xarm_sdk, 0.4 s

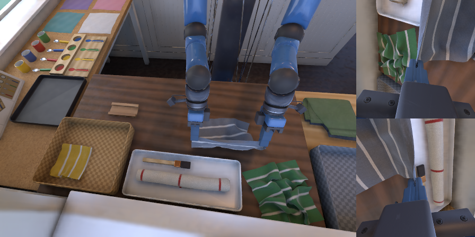R 640 -165 942, 50 1 -86, 86 1 50, 2. L 635 79 942, 51 1 -86, -86 -2 -51, 2. Base. Camera 895 -154 1540, -47 -12 -87, -13 99 -6
right.set_servo_cartesian([639.7, -164.5, 941.8, 149.8, -0.2, 91.1])
right.set_gripper_position(22)
left.set_servo_cartesian([635.4, 78.7, 941.8, -149.6, -0.1, -88.8])
left.set_gripper_position(17)
base.move(0.0, 0.0, 0.0)

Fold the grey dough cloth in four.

right.set_servo_cartesian([643.0, -165.3, 938.4, 149.7, -0.1, 91.0])
right.set_gripper_position(0)
left.set_servo_cartesian([639.3, 78.8, 937.9, -149.6, 0.0, -88.8])
left.set_gripper_position(5)
base.move(0.0, 0.2, 0.0)
